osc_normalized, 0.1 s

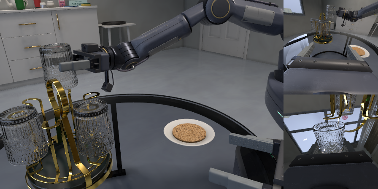R 758 214 251, 56 82 10, -83 56 0, 73. L 363 354 131, 93 -37 -7, -37 -93 -3, 110. Camera 432 692 387, 21 -90 -39, -98 -21 -4

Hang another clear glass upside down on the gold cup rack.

[-0.002, 0.001, -0.053, 0.000, 0.000, 0.000, -0.15, 0.000, 0.000, 0.000, 0.000, 0.000, 0.000, -1.00]
